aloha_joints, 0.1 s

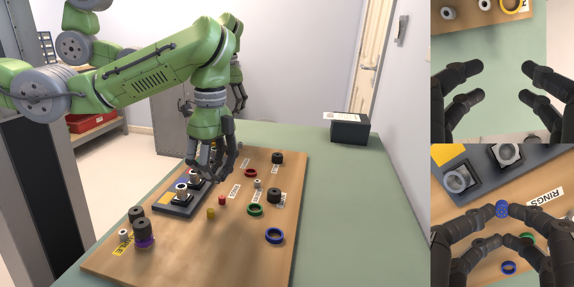R joints -18 7 56 48 123 143 77, 547 -48 89, 1 0 -100, 44 90 0, 11, tips 18 -13 146, 18 13 146, -18 6 143, -18 -6 143. L joints 21 -22 83 52 62 -151 30, 452 340 108, 0 0 -100, -98 19 0, 40, tips 18 28 147, 18 -28 147, -18 -28 146, -18 28 147. Torso joints 738. Base. Camera 729 -501 374, -33 85 -40, 94 35 -2
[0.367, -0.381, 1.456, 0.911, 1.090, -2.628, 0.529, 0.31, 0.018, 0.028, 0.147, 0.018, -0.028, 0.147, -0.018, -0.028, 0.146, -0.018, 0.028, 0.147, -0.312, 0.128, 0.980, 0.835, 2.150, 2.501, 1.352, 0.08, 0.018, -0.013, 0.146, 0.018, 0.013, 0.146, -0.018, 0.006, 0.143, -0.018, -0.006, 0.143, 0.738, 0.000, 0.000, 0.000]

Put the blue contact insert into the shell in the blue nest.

[0.367, -0.379, 1.454, 0.911, 1.089, -2.627, 0.528, 0.32, 0.018, 0.028, 0.146, 0.018, -0.029, 0.147, -0.018, -0.028, 0.147, -0.018, 0.027, 0.146, -0.369, 0.032, 1.099, 0.849, 2.067, 2.607, 1.324, 0.00, 0.018, -0.004, 0.142, 0.018, 0.000, 0.141, -0.018, 0.002, 0.141, -0.018, -0.002, 0.141, 0.738, 0.000, 0.000, 0.000]
